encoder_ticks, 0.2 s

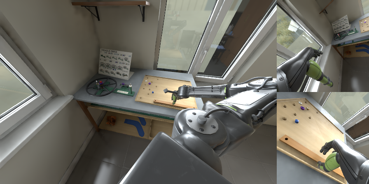R joints 81 118 -116 112 34 -47 89, 204 -637 52, -1 -1 -100, 44 -90 1, 32, tips 15 23 124, 24 70 125, 6 70 126, -10 40 66, -21 39 60. L joints 115 84 -30 130 -54 102 -142, 204 270 500, 24 -11 -97, -86 43 -26, 96, tips 15 12 123, 21 -106 124, 4 -106 125, -13 -107 122, -28 -104 102. Torso joints 401. Base. Head -48 42. Camera 75 -63 617, 50 -55 -67, -74 -67 0
2965,3388,725,3317,2431,1519,3064,32,15,23,124,24,70,125,6,70,126,-10,40,66,-21,39,60,3353,3008,1707,3527,1434,3211,428,96,15,12,123,21,-106,124,4,-106,125,-13,-107,122,-28,-104,102,401,0,0,2048,1503,2526

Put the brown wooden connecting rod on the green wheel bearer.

2963,3387,721,3312,2430,1525,3062,32,15,23,125,24,70,125,6,70,125,-10,40,66,-21,39,59,3353,3008,1707,3527,1434,3211,428,96,15,12,123,21,-106,124,4,-106,125,-13,-107,122,-28,-104,102,401,0,0,2048,1503,2526
